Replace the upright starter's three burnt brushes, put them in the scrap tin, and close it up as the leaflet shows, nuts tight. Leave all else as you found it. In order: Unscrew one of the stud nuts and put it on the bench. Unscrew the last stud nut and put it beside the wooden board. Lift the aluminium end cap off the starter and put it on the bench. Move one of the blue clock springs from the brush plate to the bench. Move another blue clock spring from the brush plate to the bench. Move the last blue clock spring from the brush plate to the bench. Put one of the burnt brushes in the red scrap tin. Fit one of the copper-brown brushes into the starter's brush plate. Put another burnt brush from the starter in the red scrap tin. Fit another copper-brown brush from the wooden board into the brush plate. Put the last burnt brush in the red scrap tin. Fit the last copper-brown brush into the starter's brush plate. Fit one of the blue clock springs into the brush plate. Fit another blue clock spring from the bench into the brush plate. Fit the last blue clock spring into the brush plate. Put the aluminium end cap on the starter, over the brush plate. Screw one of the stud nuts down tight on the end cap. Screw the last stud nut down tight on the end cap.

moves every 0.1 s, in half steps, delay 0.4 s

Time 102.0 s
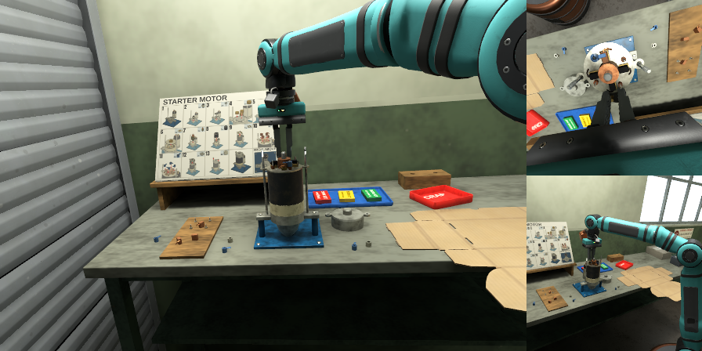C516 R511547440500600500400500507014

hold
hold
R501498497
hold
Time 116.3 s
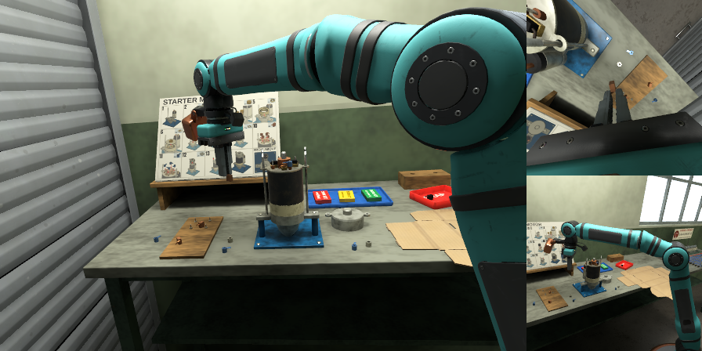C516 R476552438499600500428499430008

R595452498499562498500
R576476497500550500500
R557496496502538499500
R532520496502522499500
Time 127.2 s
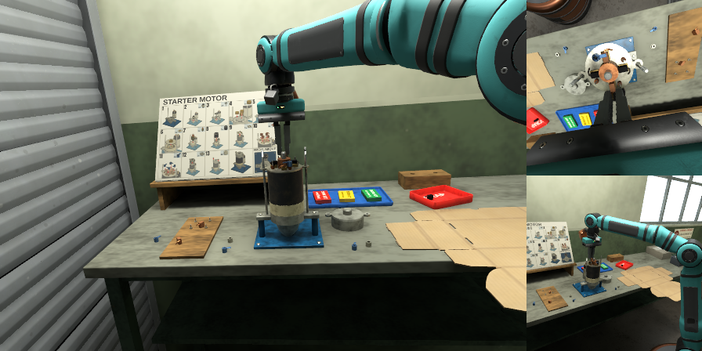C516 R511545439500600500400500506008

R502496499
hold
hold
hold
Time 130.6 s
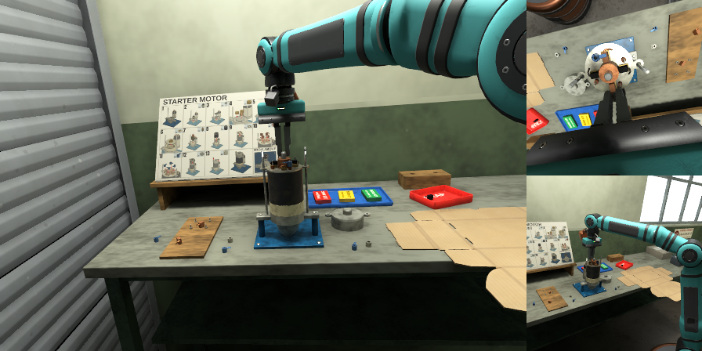C516 R511546439500600500400500506008

R502498499500500500510
R502496499500500500507
hold
R501492497
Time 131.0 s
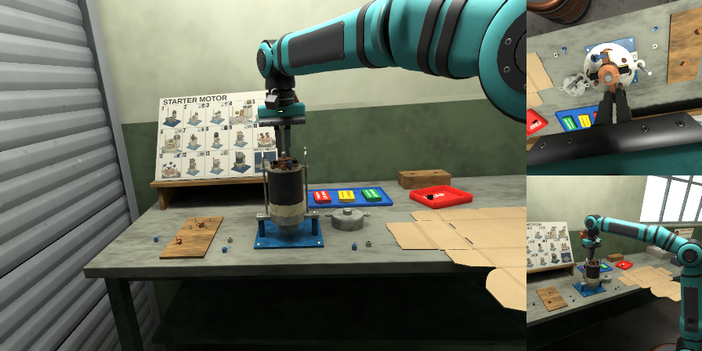C516 R511547439500600500400500506008

R501488497
R501480497
R501468497
R501458497
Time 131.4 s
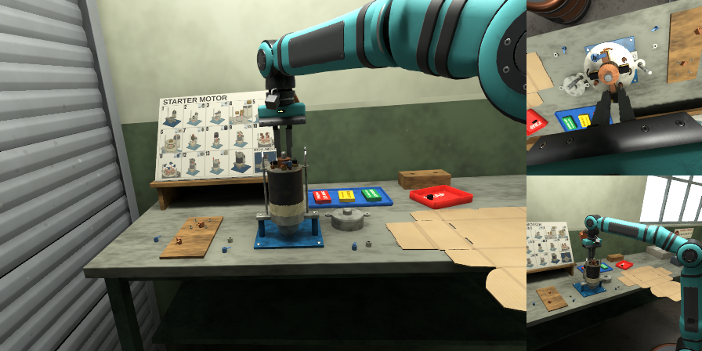C516 R511547440500600500400500506015

R501448497
R501444497500504500500
R504446495500518500500
R509452491500536500500
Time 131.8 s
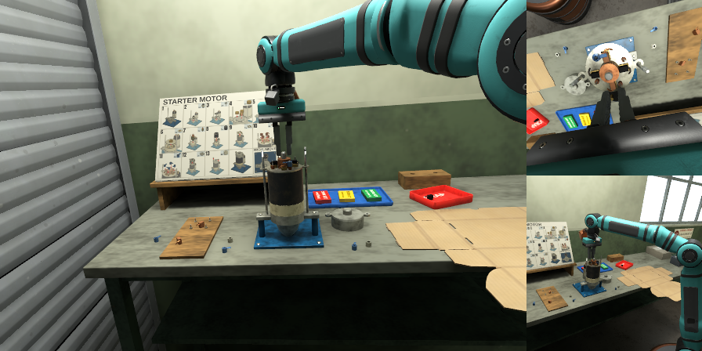C516 R511544439500600500400500506015

R513460486500560500500
R516468480500578500500
R518476479500596500500
R520484475500606500500
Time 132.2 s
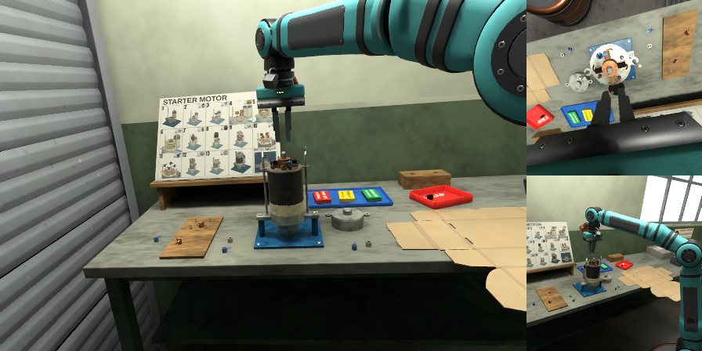C516 R511535439500600500400500509015

R520492475500612500500
R521500472500612500500
R520510475498606501500
R518518479498596501500
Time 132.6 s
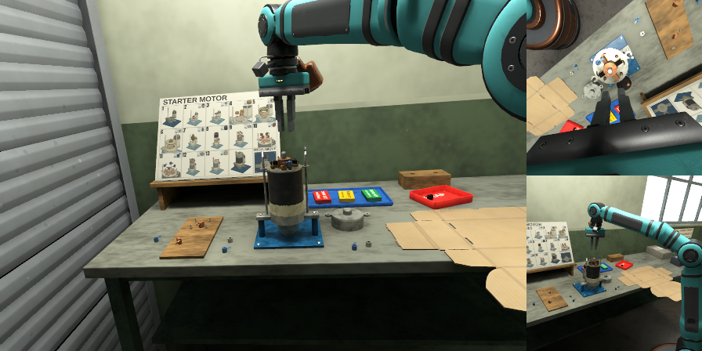C516 R514529436500600500418500557015

R515526482497580499500
R513532486499560498500
R509542491499536498500
R503544494
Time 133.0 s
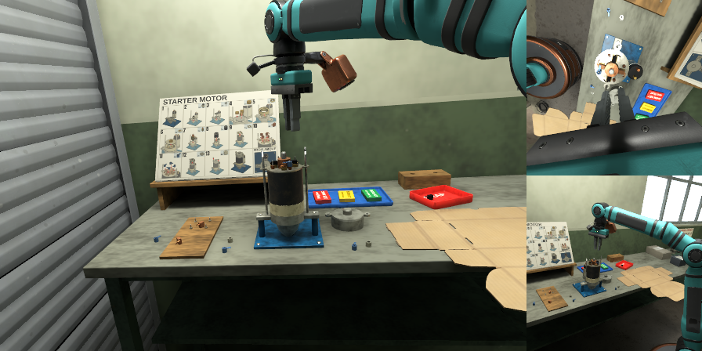C516 R517529432500600501465499594015

R503538496
R504526495
R504512495
R503504496
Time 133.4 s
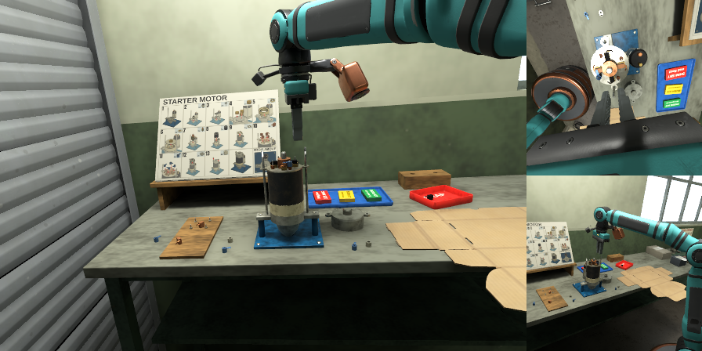C516 R519536430500600500507500600015

hold
hold
hold
R501504497
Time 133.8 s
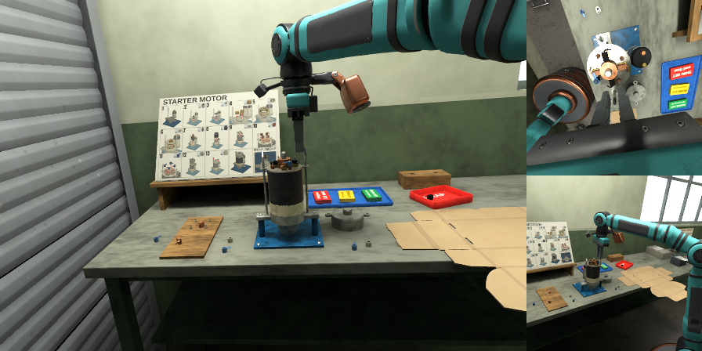C516 R520541430500600500507500600015

R501514497
R501522497
R501524497
R501520497
R501514497
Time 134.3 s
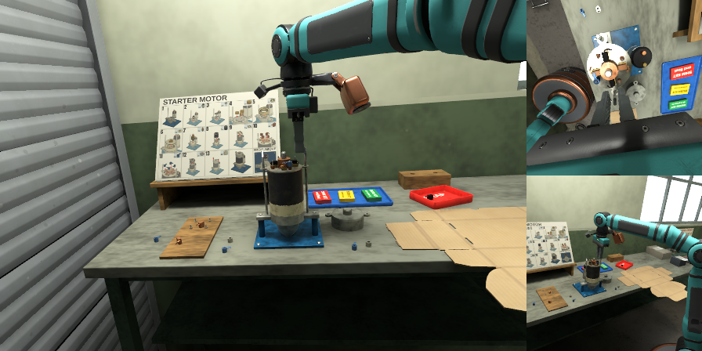C516 R520542429500600500507500600015

hold
R500500500
hold
R500498500500500500485
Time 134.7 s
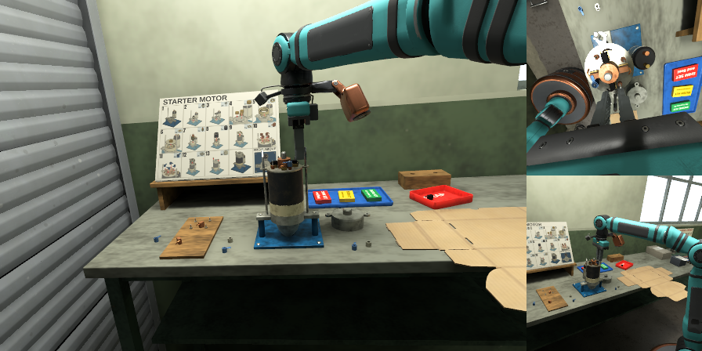C516 R520546429500600500507500600015

hold
hold
hold
hold
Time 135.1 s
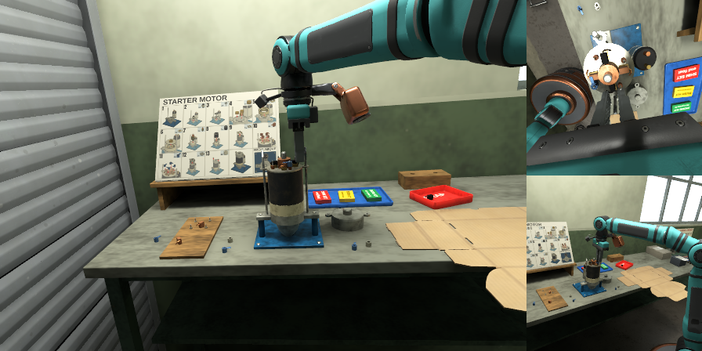C516 R519547430500600500507500600015

hold
R501490497
R501480497
R501466497
R501456497
R502448499
R503444501
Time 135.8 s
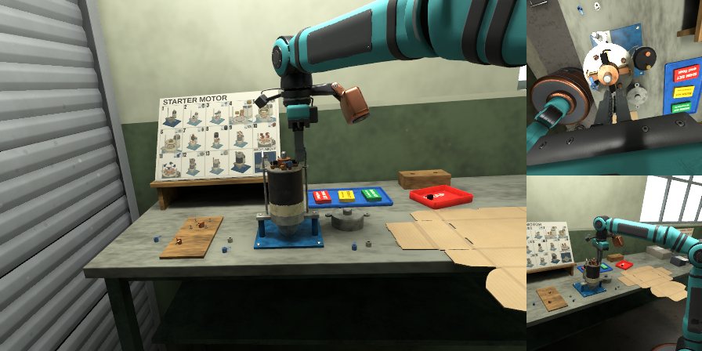C516 R519547430500600499507501600008

R514446504500494500500
R528454509501486502500
R550470520501476502500
R571486529500468500500
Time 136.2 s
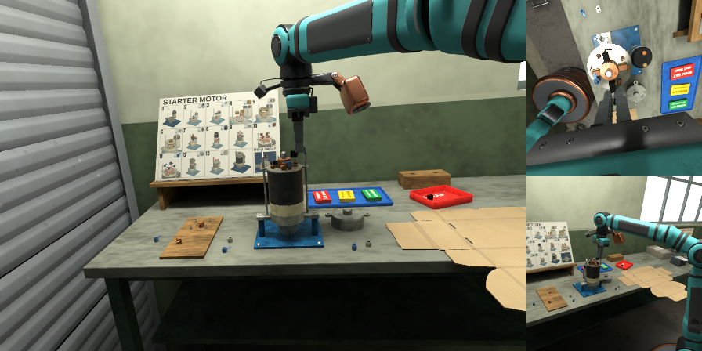C516 R520539430500600500507500600008

R594506537500458500500
R610522542502452499500
R625536543502444499500
R633548545502440499500
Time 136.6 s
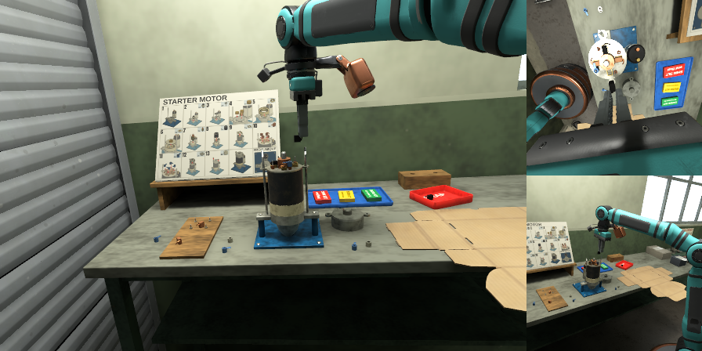C516 R524532431499600500500500600008

R636558548502436499500
R637564549502432499500
R636566548501430497500
R635570546501430497500
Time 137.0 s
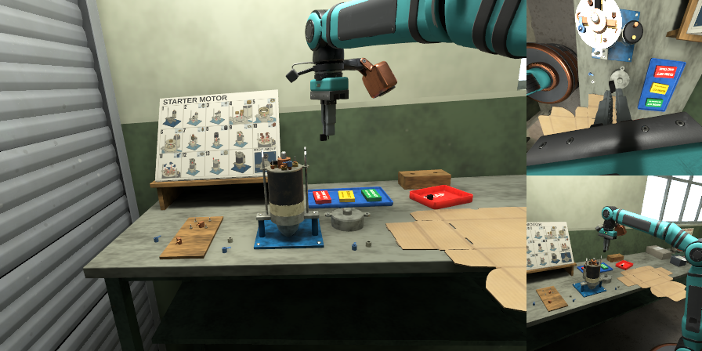C516 R542535439499600500471500596008

R635572544502430499500
R633576545502430499500
R632578543502432499500
R630580544502434499500
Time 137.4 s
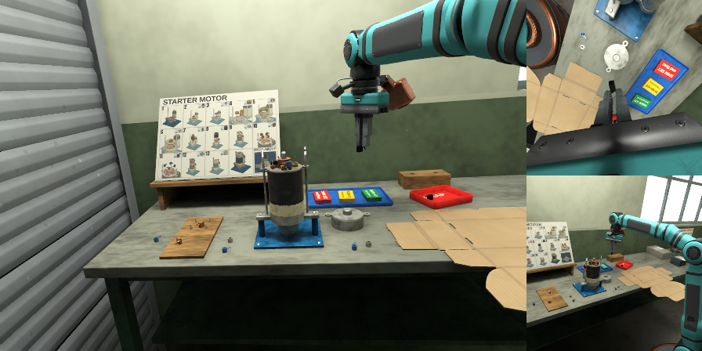C516 R566546448499600499435500576008

R626580542502440499500
R621578540502444499500
R612576536502450499500
R601572533502456499500
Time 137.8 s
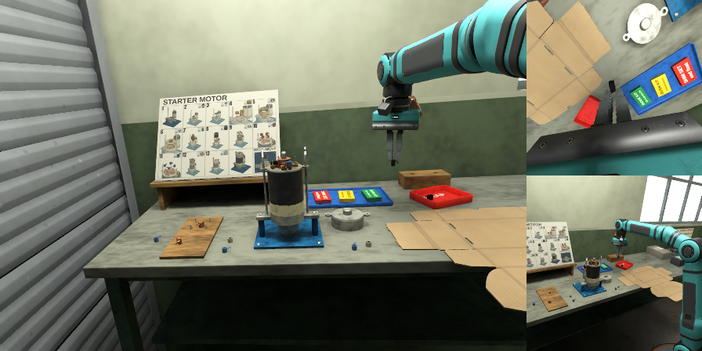C516 R589559456499600499409500542008

R581562526502466499500
R561552519501476497500
R535536510
R515526503500494500500
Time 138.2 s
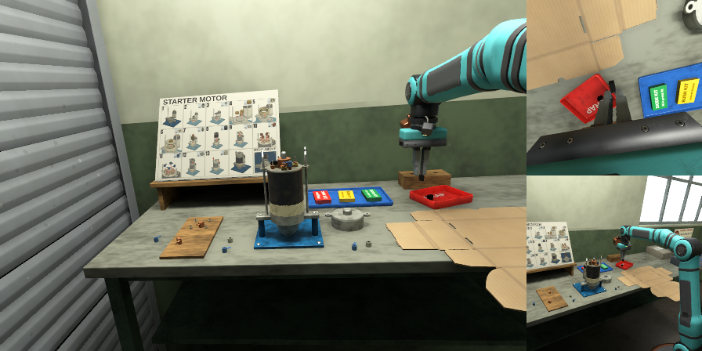C516 R611574464499600500400499508008

hold
R498502497
hold
hold
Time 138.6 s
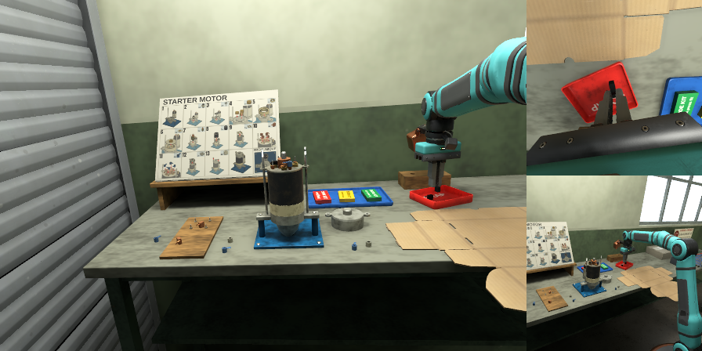C516 R624584469500600500400500490008

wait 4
R498504497
R498514497
R499524498
R499528498
R499526498
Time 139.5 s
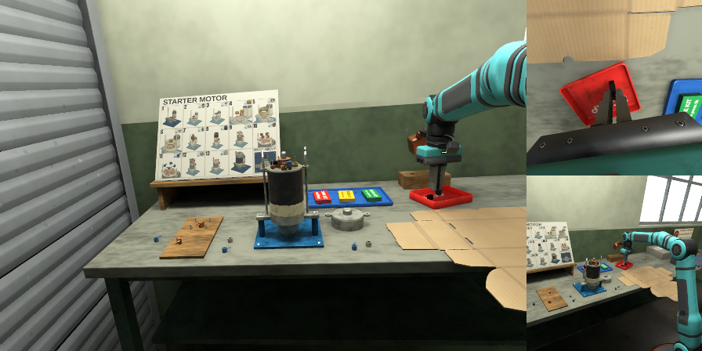C516 R624586469500600500401500490008

R498520497
R499512498
R499506498
hold
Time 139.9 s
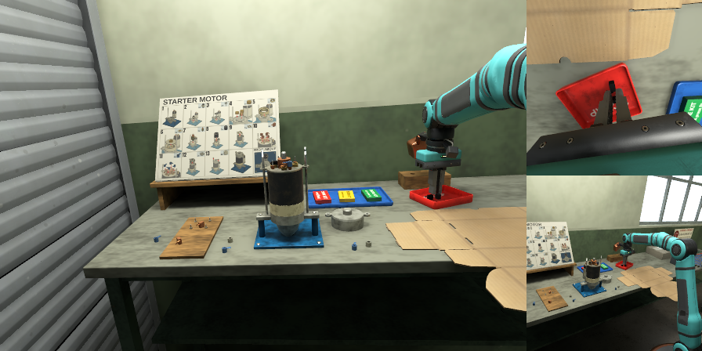C516 R624590469500600500401500490008

hold
hold
R498498497500500500510
R498496497
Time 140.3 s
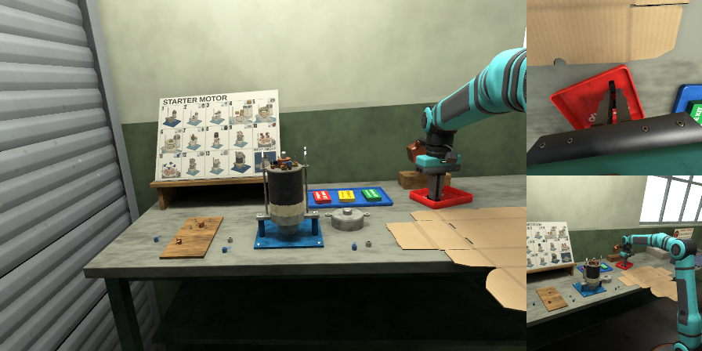C516 R624594469500600500401500490008

hold
hold
R499496498
hold
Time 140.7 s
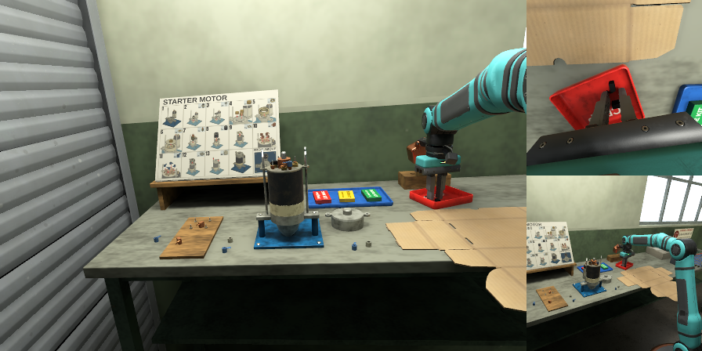C516 R624594469500600500401499490018

R499490498
R499484498
R499474498
R499462498
R487452498500496500500
R464446497500490500500
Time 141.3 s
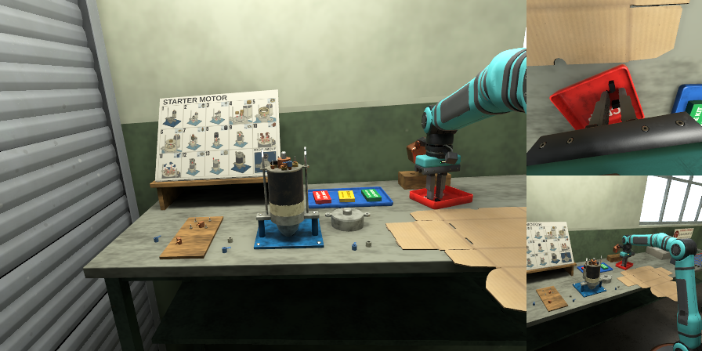C516 R624593469499600500401499490018

R431448495500482500500
R401450496502472499500
R377454493500464500500
R359460494500456500500
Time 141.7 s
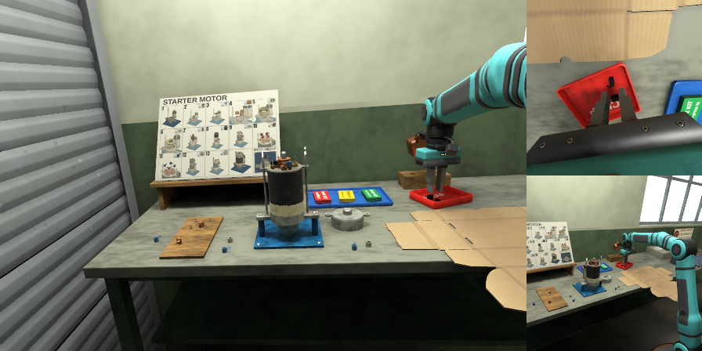C516 R622586469499600500401499488018

R348464495500448500500
R341468495500442500500
R339472494500438500500
R339478494501434502500
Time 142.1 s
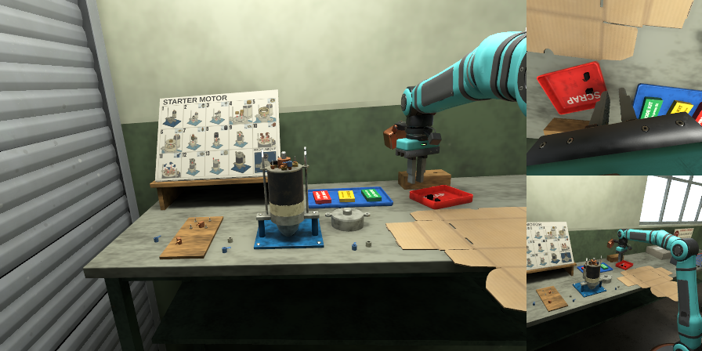C516 R602578468500600500405500468018

R339482494499430503500
R339484494499426503500
R337486495498426501500
R337488495501424502500
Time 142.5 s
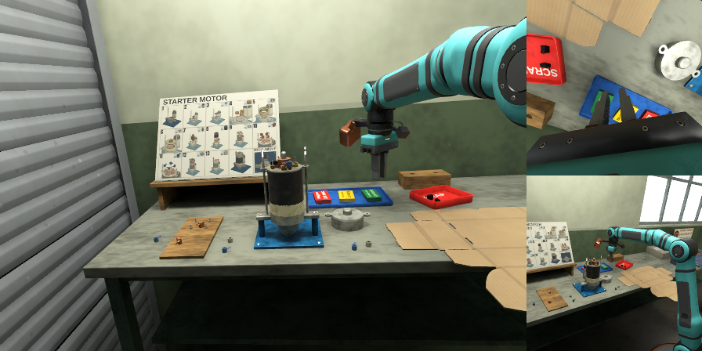C516 R574573467501600500424501435018

R337490495501424502500
R339492494501424502500
R337494490498424501500
R337498488498426501500
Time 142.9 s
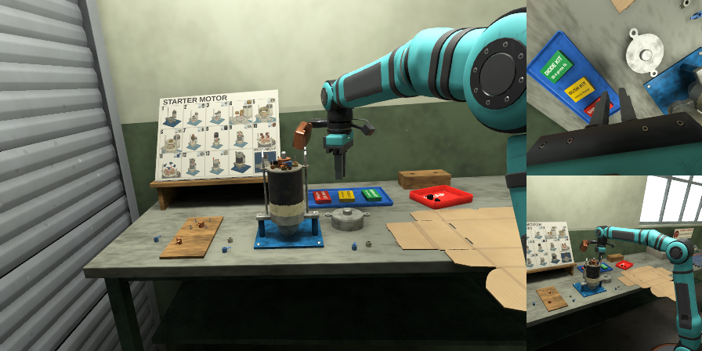C516 R549571466501600500455500411018

R337502483498428501500
R339504478501430502500
R340508472499432503500
R343512469499436503500
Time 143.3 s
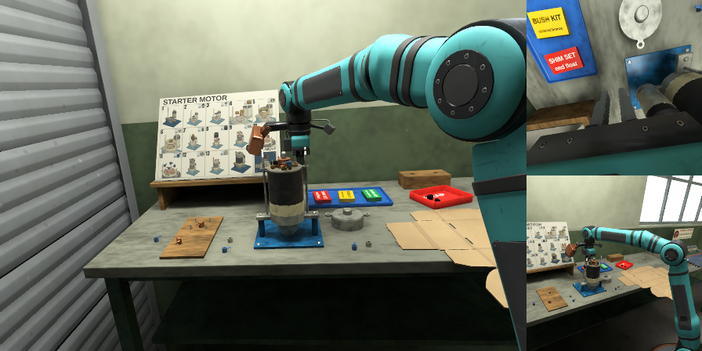C516 R517570465501600500506500400018

R345518465498440501500
R347522464500444500500
R353526463501450502500
R365530463499458503500
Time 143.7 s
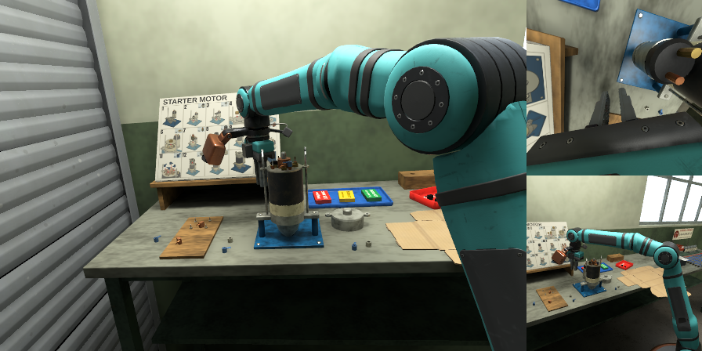C516 R492571461501600500542500409018

R383534467499466503500
R407536472498474501500
R435536479501482502500
R467538486
